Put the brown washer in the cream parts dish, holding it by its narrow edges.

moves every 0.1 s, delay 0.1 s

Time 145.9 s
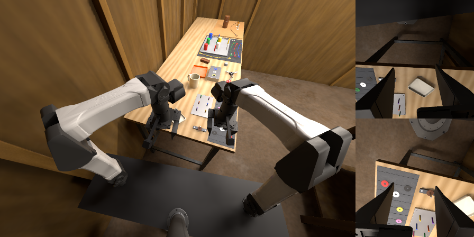C555 R551627312500600500401500516075 L487618308501600500402501519075

hold
R505500498 L509502506501505498500
R513500495 L523506515503512495500
R525500491 L537511524504520493500
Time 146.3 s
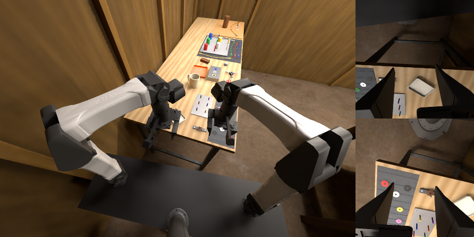C555 R551627312500600500401500516075 L487618308501600500402501519075

R538499486 L550515531506526491500
R545497483 L556518533506530489500
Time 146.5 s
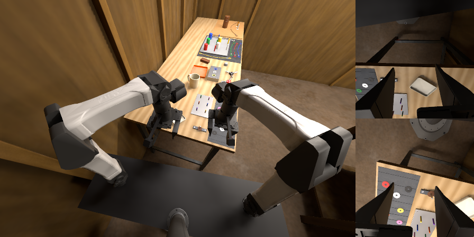C555 R552628312500600499401500516075 L488618308502600500402502522075

R547495482 L555518532506532489500
R541496482 L553517532506533489500
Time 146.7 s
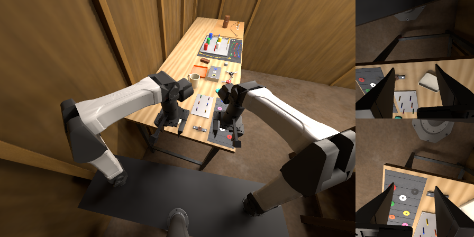C555 R560628309501600498402501519075 L496621314505600502407504535075

R534497485 L551516532506533490500
R524498490 L550517532507533490500
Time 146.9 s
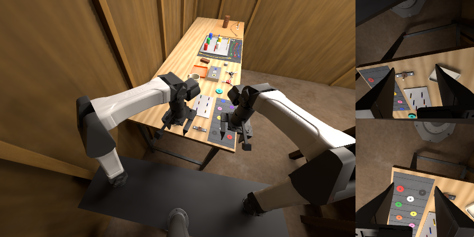C555 R565628307501600498402501520075 L501623317508600503411506545075

R514499494 L549519531507534490500
L548520529506534490500
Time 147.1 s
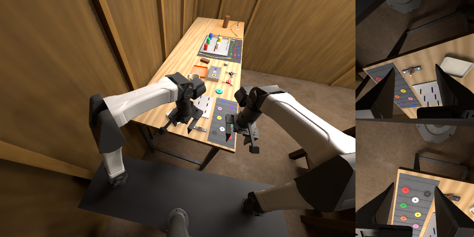C555 R571627304501600499402501519075 L509626323514599504420509560075

L547521527506534490500
L547521525506534490500
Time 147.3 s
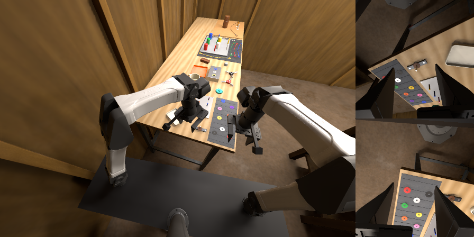C555 R572627304501600499402501518075 L514628326517598504427509568075

L545522522506534490500
L544523520506534490500
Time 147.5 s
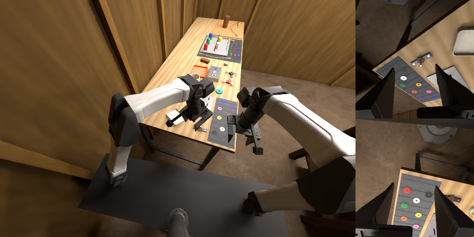C555 R572628304501600499401501517075 L520631330521598504438510578075

L542523520507534490495
L541524520507534490500
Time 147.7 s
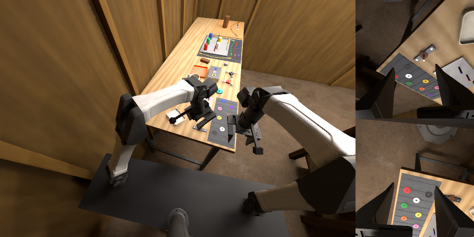C555 R572628304501600499401501517075 L526634334526597503453510588075

L539525520507533490496
L536526519507533490500
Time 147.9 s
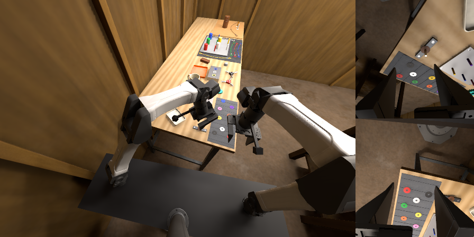C555 R572628304501600499401501517075 L531638336530596502466509594070

L532526518507533490496
L525529515506532491500
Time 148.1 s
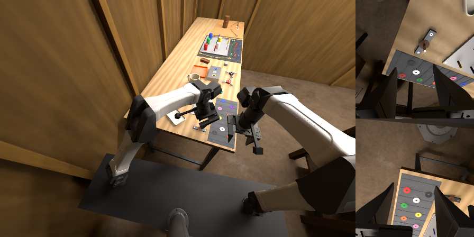C555 R572628304501600499401501517075 L534640338532595500476508597066

L518533512505531492495
L512534509504527493500
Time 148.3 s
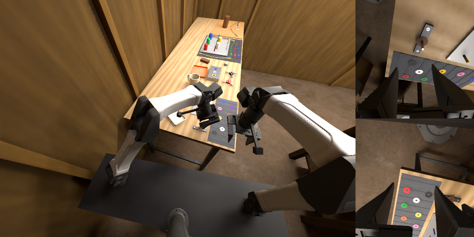C555 R572628304501600499401501517075 L538644341536593497493505600062

L506535506503523495500
L501535503501517498500
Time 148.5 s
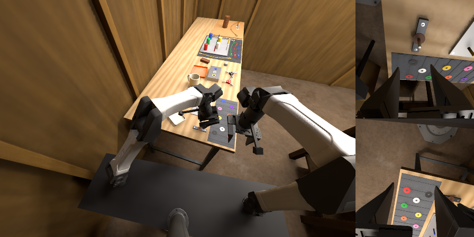C555 R572628304501600499401501517075 L540647342539592496506502600057

L499531502499511499500
L500525502499507500500
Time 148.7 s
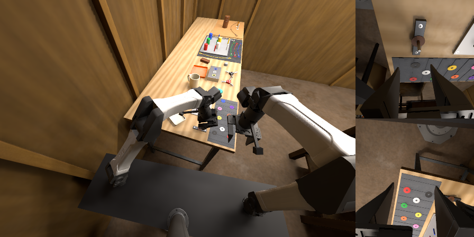C555 R572628304501600499401501517075 L540651342539592493515501599057

hold
hold
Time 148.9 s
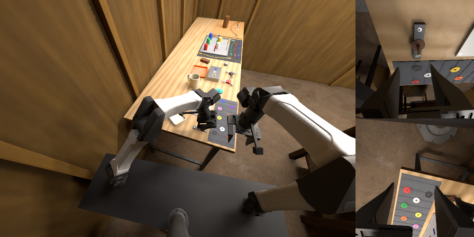C555 R572628304501600499401501517075 L540653342539592492519501598057

hold
L498514501
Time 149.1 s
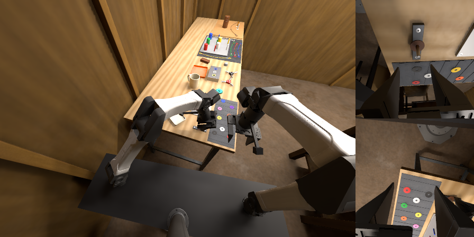C555 R572628304501600499401501517075 L541654343539592491520501598057

L498515503499501500500
L498518506499501499489
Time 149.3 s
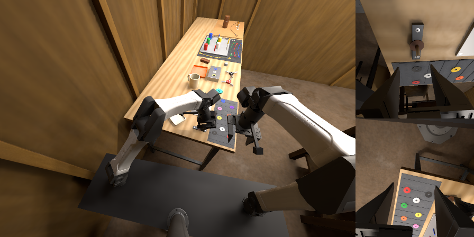C555 R572628304501600499401501517075 L541654343539592491521500598057

L496523508
L494527510
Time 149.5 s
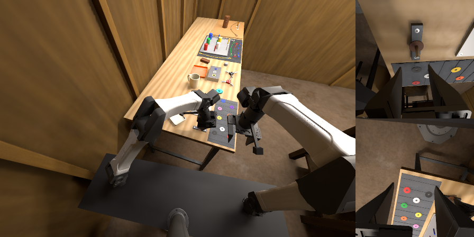C555 R572628304501600499401501517075 L541655343540591492521500598046

L493531510
L492535508
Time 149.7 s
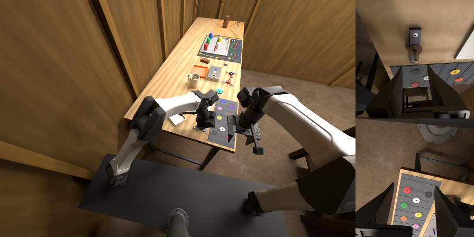C555 R572628304501600499401501517075 L540657344540591492521500598046

L493536504498500501500
L494534501497501502500
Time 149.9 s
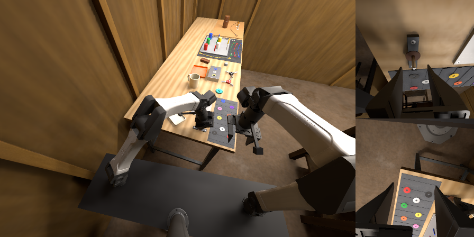C555 R572628304501600499401501517075 L539660346540591492520500598046

L496528500
L497522500
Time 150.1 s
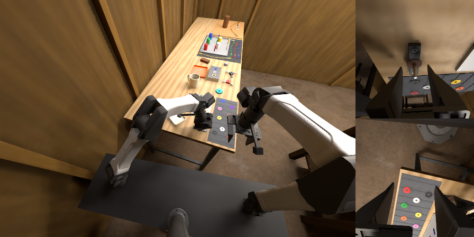C555 R572628304501600499401501517075 L538663346539592491520501598046

L497518500
hold
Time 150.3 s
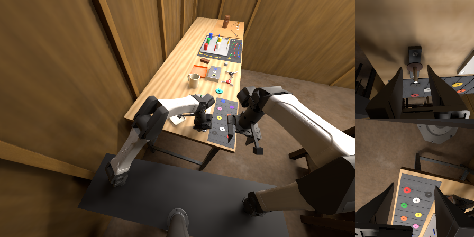C555 R572628304501600499401501517075 L538665345539592491521501598046

hold
hold
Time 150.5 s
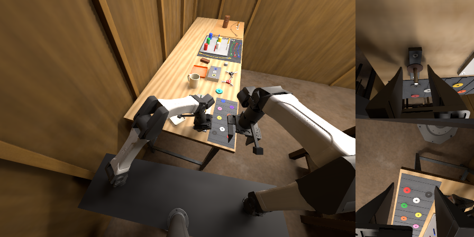C555 R572628304501600499401501517075 L538665346539592491521501598046

L497512500498500501480
hold
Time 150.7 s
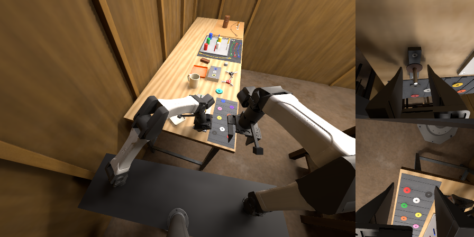C555 R572628304501600499401501517075 L538665346539591491521501598042

hold
hold
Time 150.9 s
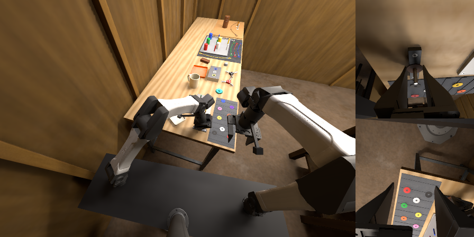C555 R572628304501600499401501517075 L538665346539592491521501598028

hold
L497512500498500501496
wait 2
L497493501499500500500
L498476502500500499500
L498466501
L499458501
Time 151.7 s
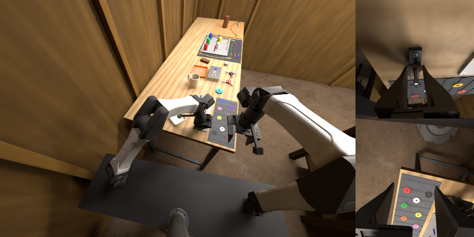C555 R572628304501600499401501517075 L538665346539592491521501598028

L499454500
L498453500501501498500
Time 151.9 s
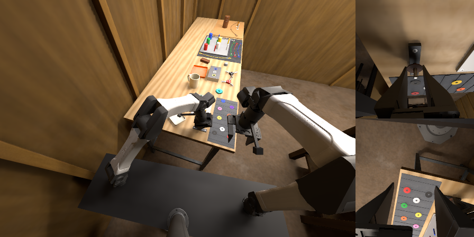C555 R572628304501600499401501517075 L538661346539592490521502598028

L493449505502503496500
L485448512502504495500
